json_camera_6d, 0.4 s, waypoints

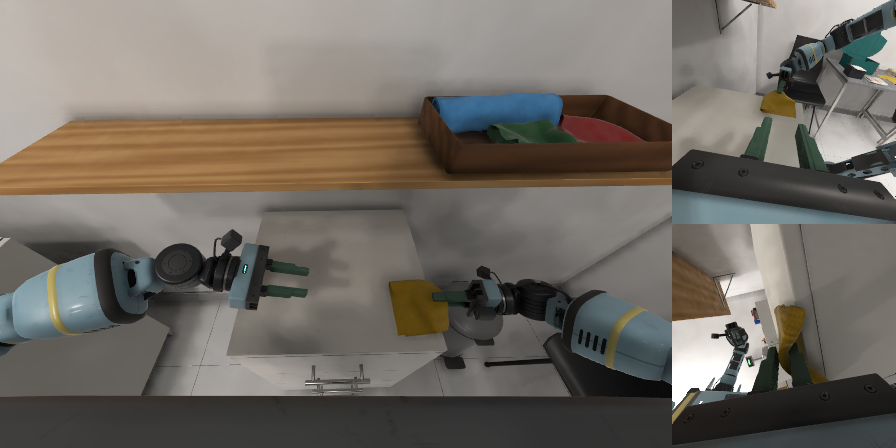R 251 186 560, -97 7 21, 21 65 73, 16. L -68 114 447, 95 19 24, 1 78 -63, 34. Base. Head 0 49. Camera 1322, 0 -66 -75
{"right": {"position": [0.251, 0.186, 0.560], "rotation": [0.086, -0.758, 0.647, 0.209, 0.649, 0.732], "gripper": 0.016}, "left": {"position": [-0.068, 0.114, 0.447], "rotation": [0.306, -0.602, -0.738, 0.009, 0.777, -0.630], "gripper": 0.034}, "base": [0.000, 0.000, 0.000], "head": [0.002, 0.851]}

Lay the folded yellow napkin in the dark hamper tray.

{"right": {"position": [0.252, 0.189, 0.564], "rotation": [0.086, -0.758, 0.647, 0.209, 0.648, 0.732], "gripper": 0.007}, "left": {"position": [-0.068, 0.114, 0.447], "rotation": [0.306, -0.602, -0.738, 0.009, 0.777, -0.630], "gripper": 0.034}, "base": [0.000, 0.000, 0.000], "head": [0.002, 0.849]}
